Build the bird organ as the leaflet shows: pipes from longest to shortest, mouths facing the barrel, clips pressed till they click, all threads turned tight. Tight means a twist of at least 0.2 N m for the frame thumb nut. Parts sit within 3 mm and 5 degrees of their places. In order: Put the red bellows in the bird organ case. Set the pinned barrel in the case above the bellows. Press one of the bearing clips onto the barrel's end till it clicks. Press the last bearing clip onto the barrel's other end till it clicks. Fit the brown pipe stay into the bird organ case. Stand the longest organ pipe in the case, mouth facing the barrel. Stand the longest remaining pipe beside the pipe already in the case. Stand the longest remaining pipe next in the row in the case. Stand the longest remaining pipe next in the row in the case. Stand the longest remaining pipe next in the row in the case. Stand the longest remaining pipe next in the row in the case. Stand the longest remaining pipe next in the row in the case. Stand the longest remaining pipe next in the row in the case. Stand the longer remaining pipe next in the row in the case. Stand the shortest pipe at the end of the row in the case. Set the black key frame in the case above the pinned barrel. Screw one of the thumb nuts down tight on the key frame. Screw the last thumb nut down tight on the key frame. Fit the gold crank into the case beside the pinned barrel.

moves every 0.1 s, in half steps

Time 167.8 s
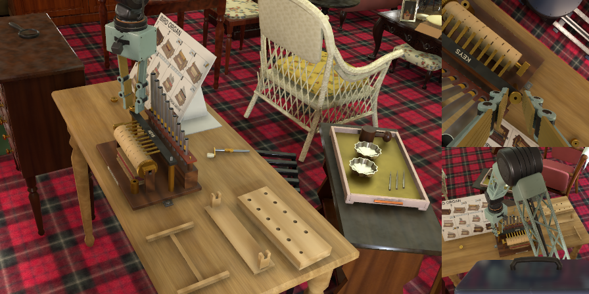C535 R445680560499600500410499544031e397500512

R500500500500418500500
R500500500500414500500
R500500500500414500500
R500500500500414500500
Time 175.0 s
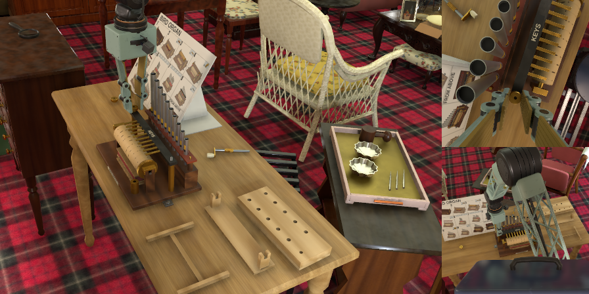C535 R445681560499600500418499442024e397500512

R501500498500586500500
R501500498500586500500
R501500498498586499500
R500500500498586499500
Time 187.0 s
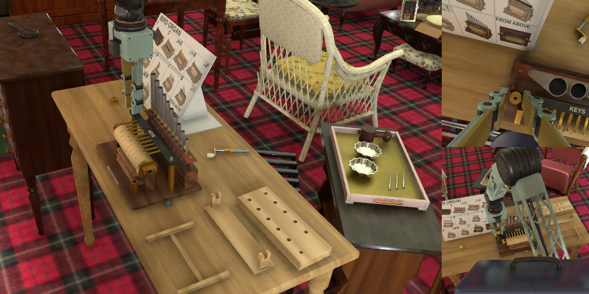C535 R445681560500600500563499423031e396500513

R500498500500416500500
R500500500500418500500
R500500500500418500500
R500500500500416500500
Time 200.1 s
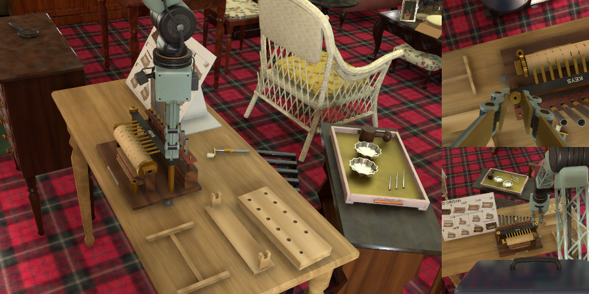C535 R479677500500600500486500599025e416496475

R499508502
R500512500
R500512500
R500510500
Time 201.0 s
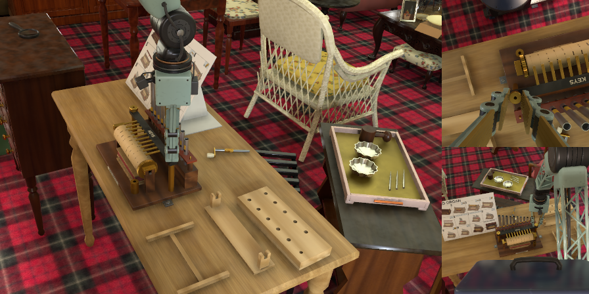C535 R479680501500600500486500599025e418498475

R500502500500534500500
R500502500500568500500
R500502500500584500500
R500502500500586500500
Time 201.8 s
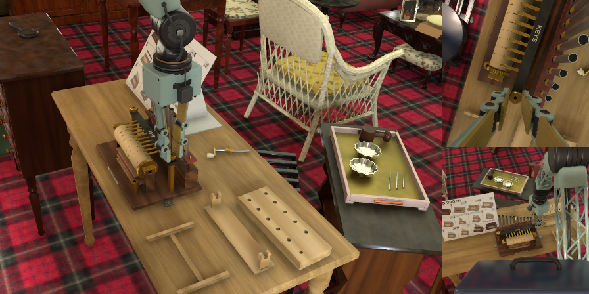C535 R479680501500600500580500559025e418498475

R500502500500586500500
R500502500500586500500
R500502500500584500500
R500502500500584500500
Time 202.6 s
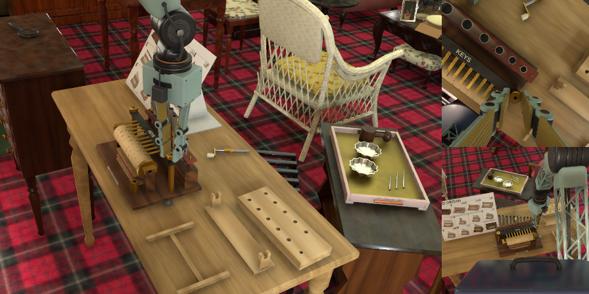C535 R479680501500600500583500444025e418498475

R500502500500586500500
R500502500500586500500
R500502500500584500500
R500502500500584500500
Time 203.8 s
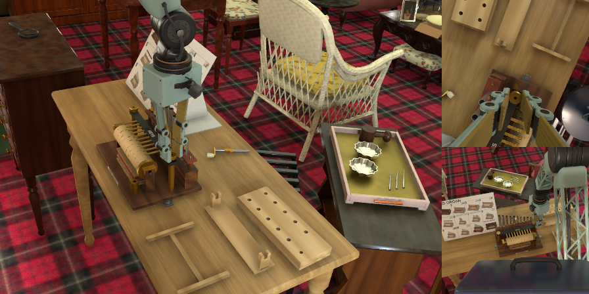C535 R479680500500600500423500436025e418498475

R500504500500586500500
R500504500500584500500
R500504500500584500500
R500504500500584500500
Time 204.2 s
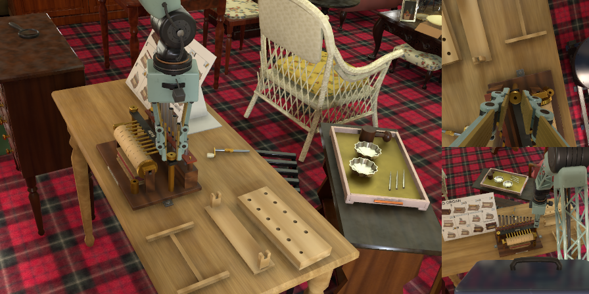C535 R479680500500600500400500493025e418498475

R500504500500584500500
R500504500500586500500
R500504500500586500500
R500504500500584500500
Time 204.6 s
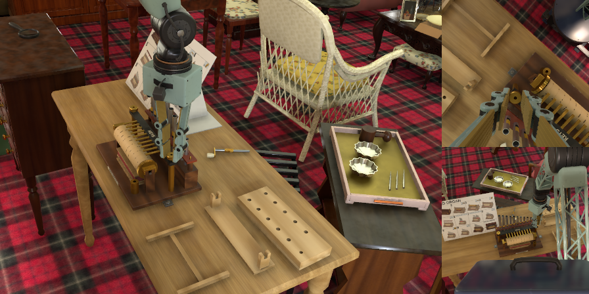C535 R479680500500600500414500552025e418498475

R500504500500584500500
R500504500500574500510
R500504500500544500505
hold
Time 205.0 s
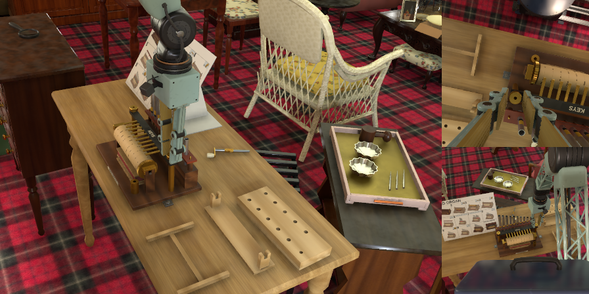C535 R479681500500600500444500583031e418498475

hold
R500498500500488500500
R500498500500460500500
R500500500500432500500
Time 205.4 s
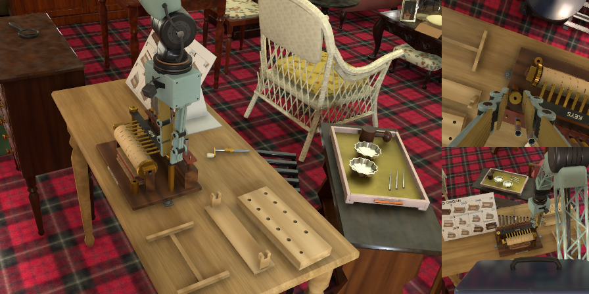C535 R479680500500600500429500571030e418498475

R500500500500418500500
R500500500500416500500
R500500500500416500500
R500500500500416500500
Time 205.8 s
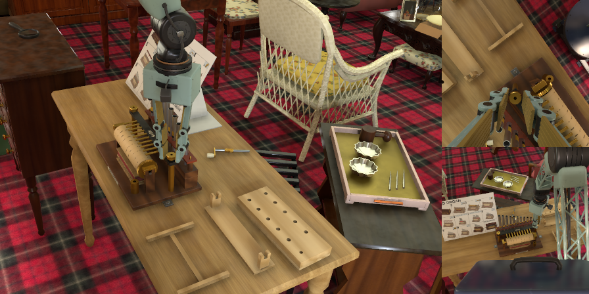C535 R479680500500600500402500517030e418498475

R500500500500418500500
R500500500500418500500
R500500500500416500500
R500500500500416500500
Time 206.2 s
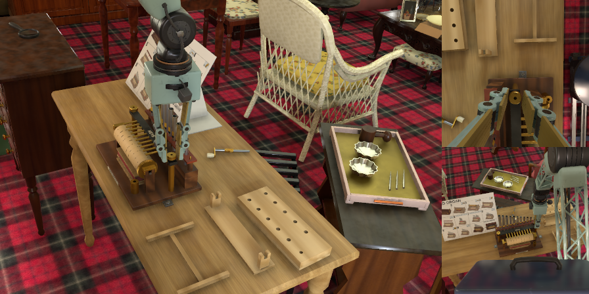C535 R479680500500600500409500458030e418498476

R500500500500418500500
R500500500500418500500
R500500500500418500500
R500500500500418500500
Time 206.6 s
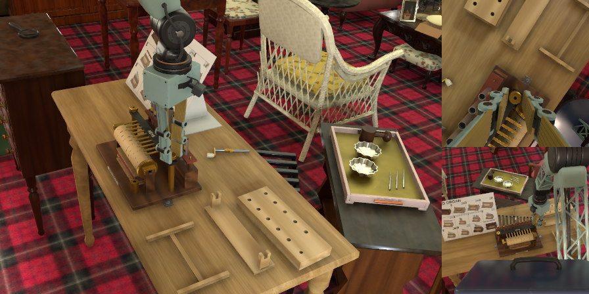C535 R479680500500600500448500414030e418498476

R500500500500418500500
R500500500500416500500
R500500500500416500500
R500500500500418500500
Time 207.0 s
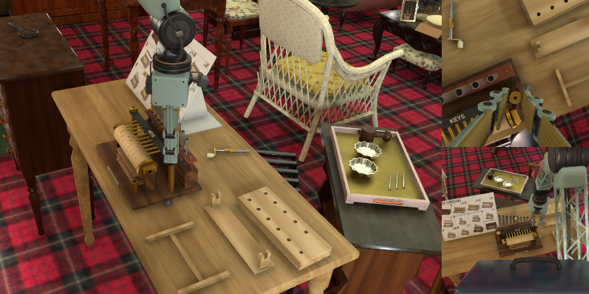C535 R479680500500600500506500400030e418498475

R500500500500418500500
R500500500500416500500
R500498500500416500500
R500500500500418500500
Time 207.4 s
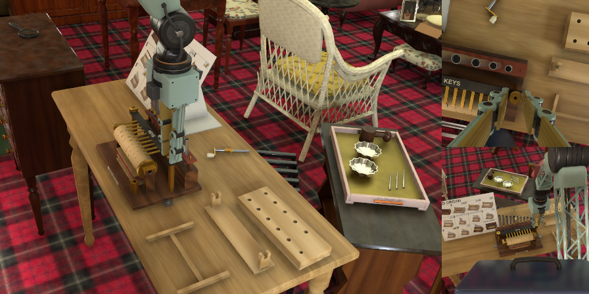C535 R479680501500600500562500422030e418498475

R500500500500418500500
R500500500500416500500
R500500500500416500500
R500500500500416500500
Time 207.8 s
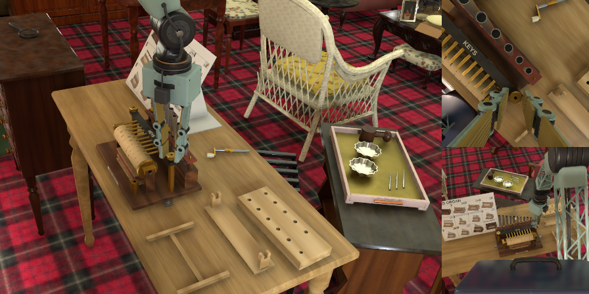C535 R479680501500600500596500471030e418498475

R500500500500418500500
R500500500500418500500
R500498500500416500500
R500500500500414500500
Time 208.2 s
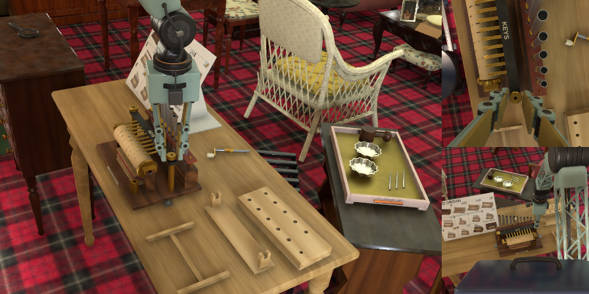C535 R479680501500600500595500530030e418498475

R500500500500414500500
R500500500500414500500
R500500500500414500500
R500500500500414500500
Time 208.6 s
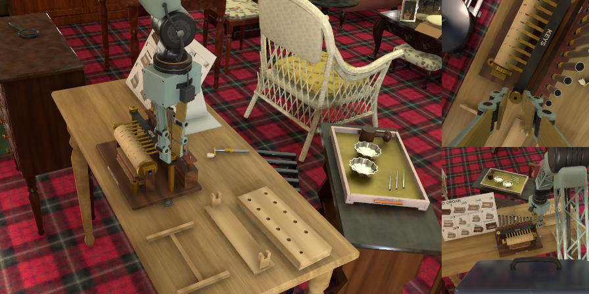C535 R479680501500600500559500581030e418498475

R500500500500414500500
R500500500500422500500
R500500500500452500500
R500500500500482500500
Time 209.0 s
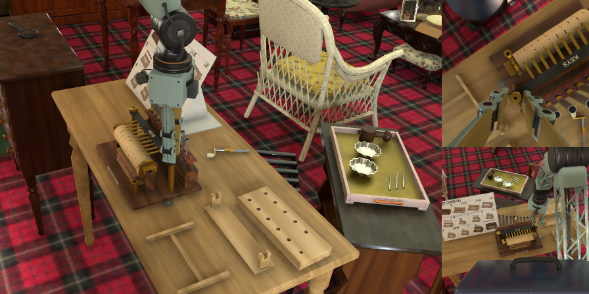C535 R479680501500600500518500598030e418498475

hold
hold
R500500500500502500489
hold
hold
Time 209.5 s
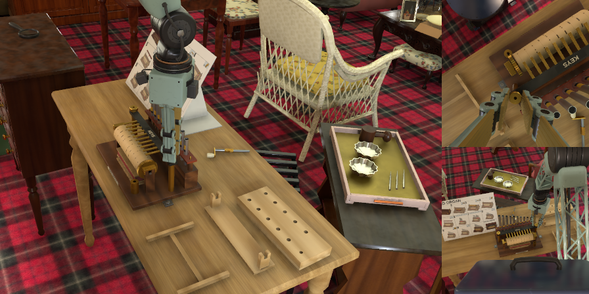C535 R479680501500600500518500598026e418498475

hold
R500500500500508500500
R500500500500536500500
R500500500500566500500
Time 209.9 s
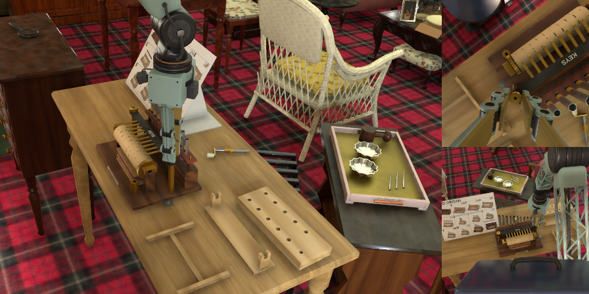C535 R479680501500600500528500596025e418498475

R500500500500580500500
R500500500500584500500
R500500500500584500500
R500500500500582500500
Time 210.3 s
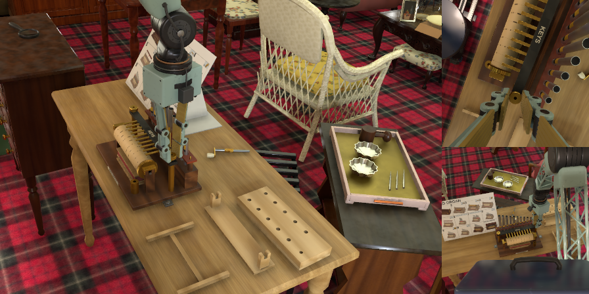C535 R479680501500600500577500563025e418498475

R501500498498582499500
R501500498498584499500
R500500500500584500500
R500500500500582500500
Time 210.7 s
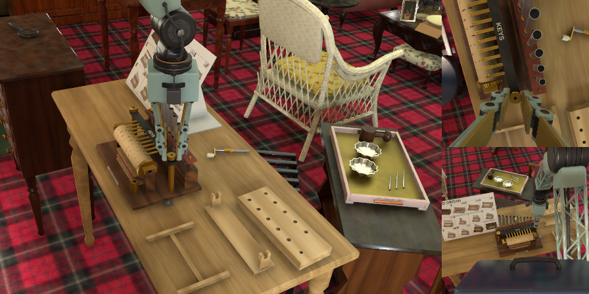C535 R479680501500600500600500508025e418498476

R500500500500582500500
R501500498498584499500
R501500498500584500500
R500500500500584500500
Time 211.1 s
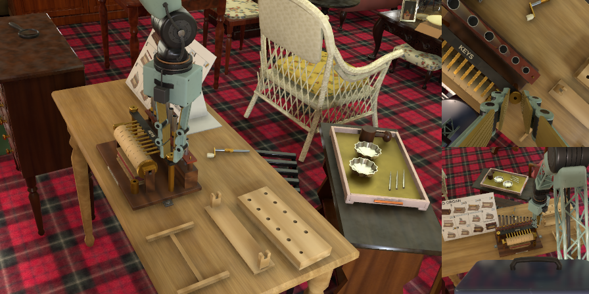C535 R479680501500600500586500450025e418498476

R498500499498582499500
R498500499498582499500
R498500499500584500500
R499500498500584500500
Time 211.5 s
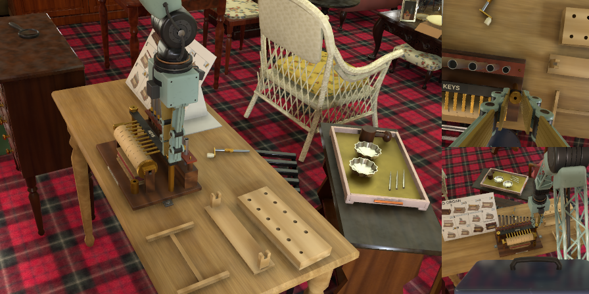C535 R479680501500600500543500410025e418498476

R498500499498584499500
R498500499498582499500
R498500499500582500500
R498500499500584500500
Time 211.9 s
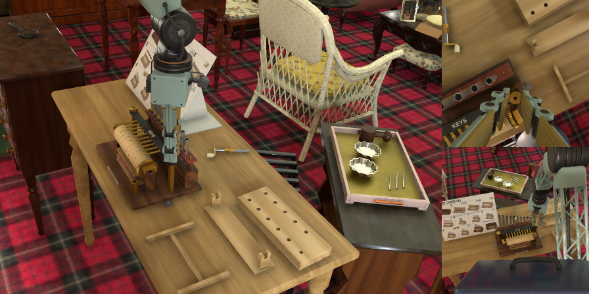C535 R479680501500600499484499401025e418498476

R500500500500586500500
R500500500500586500500
R500500500500588500500
R500500500500588500500
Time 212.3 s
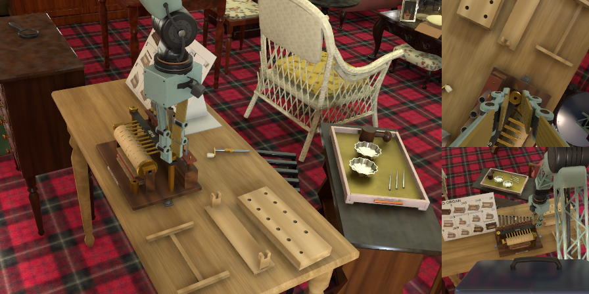C535 R479680500499600499429499430025e418498476

R500500500500586500500
R500500500500586500500
R500500500500586500500
R500500500500586500500
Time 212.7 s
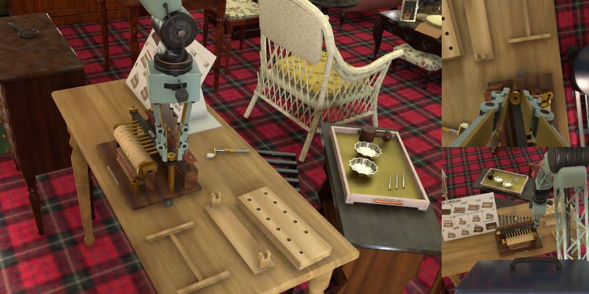C535 R479680500499600500401499485025e419498476

R500500500500586500500
R500502500498586499500
R500502500498584499500
R500502500501584498500
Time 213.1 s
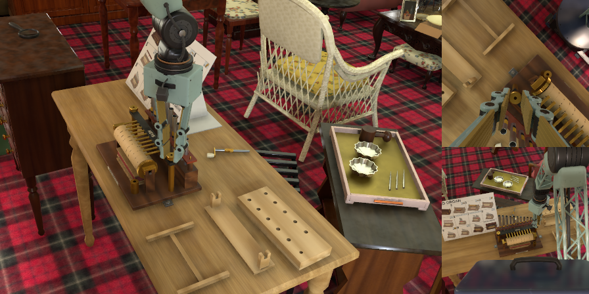C535 R479680500499600499411500545025e419498476

R500502500501584498500
R500502500500576500510
R500500500498546501505
hold
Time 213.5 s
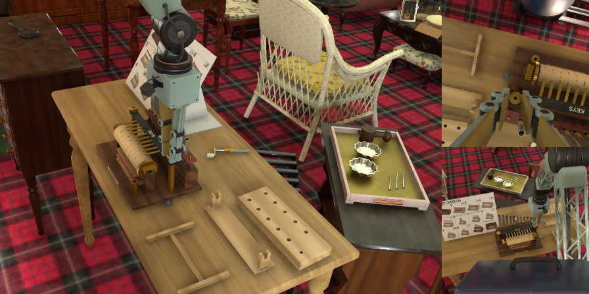C535 R479680500499600500444500583028e418498475

hold
R500502500500492500500
R500500500500462500500
R500500500500432500500
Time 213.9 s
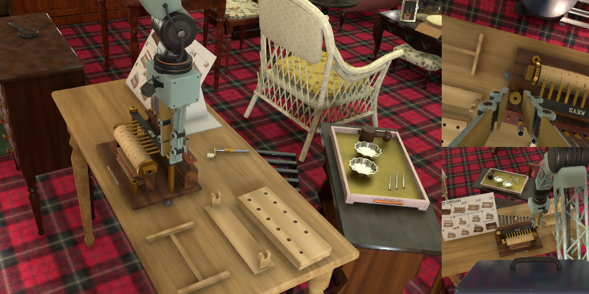C535 R479681500499600500436500577030e419498476

R500500500500418500500
R500500500502416501500
R500500500502414501500
R500500500500412500500
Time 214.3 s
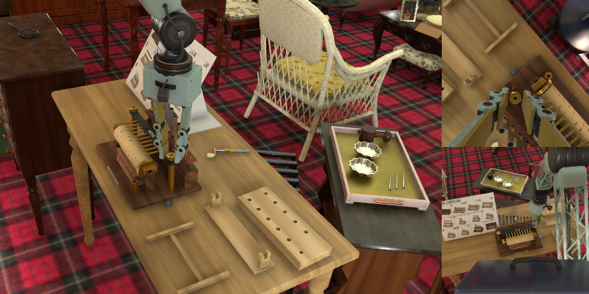C535 R479680500500600500403500526030e418498475

R500500500500414500500
R500500500500414500500
R500500500500414500500
R500500500500414500500
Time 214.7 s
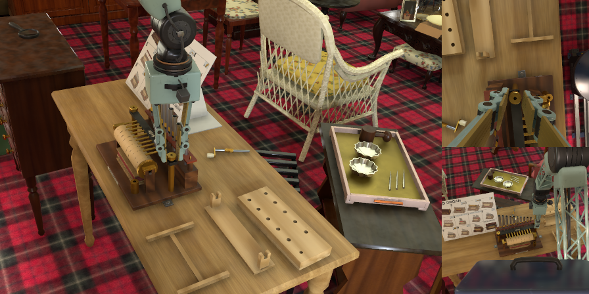C535 R479680500500600500407500464030e418498476

R500500500499414502500
R500500500499414502500
R500500500500414500500
R500500500500414500500
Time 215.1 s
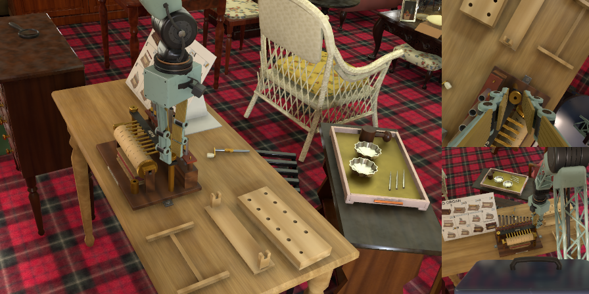C535 R479681500499600499445499416030e418498476

R500498500500414500500
R502500501500414500500
R500500500500416500500
R500500500500418500500
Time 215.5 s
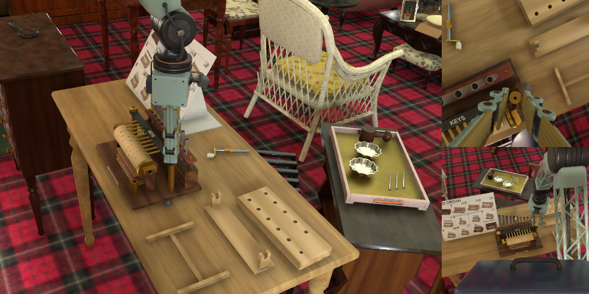C535 R479680500500600499504499400030e418498476

R500502500499416502500
R500500500499416502500
R500500500500418500500
R500500500502418501500
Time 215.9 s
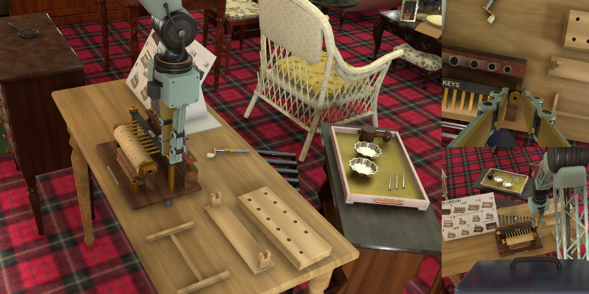C535 R479681501500600499560499420030e418498476

R500500500502416501500
R500500500500416500500
R498500499500418500500
R500500500500418500500
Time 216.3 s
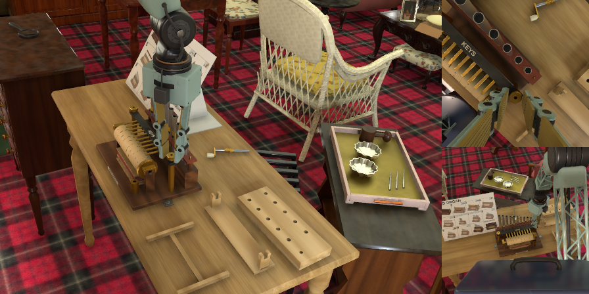C535 R479680501500600500595500469030e418498476

R502502501500418500500
R500498500500418500500
R500498500500416500500
R500500500500416500500
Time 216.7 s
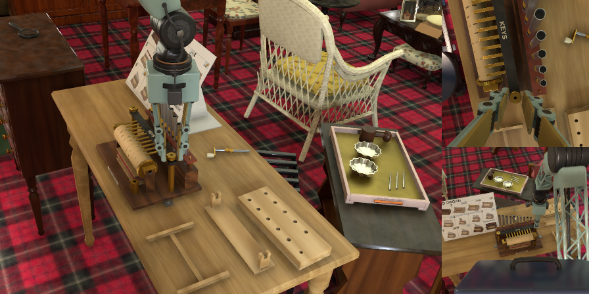C535 R479680500500600500596500528030e418498476

R500500500500416500500
R500500500500418500500
R500500500499418502500
R500500500499418502500
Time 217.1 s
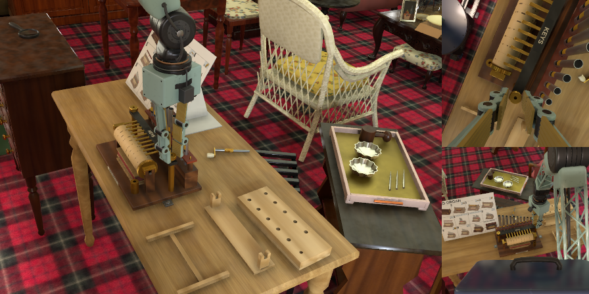C535 R479680501500600500563500577030e418498476

R500502500500416500500
R500500500502426501500
R500500500502458501500
R500500500500486500500
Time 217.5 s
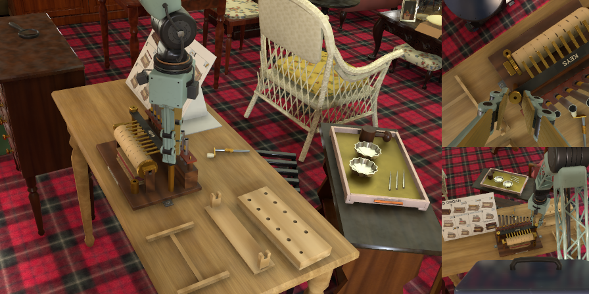C535 R479680501500600500519500598030e418498475

hold
hold
R500500500500502500489
hold
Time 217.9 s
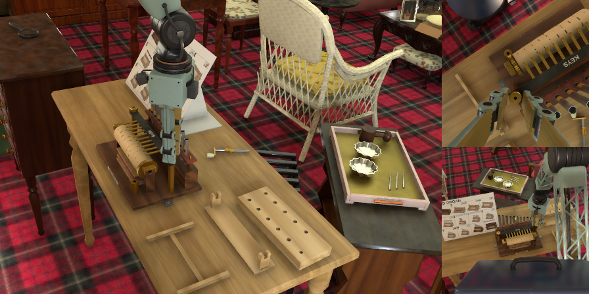C535 R479680501500600500519500598028e418498476

hold
hold
R500500500500510500500
R500500500500540500500
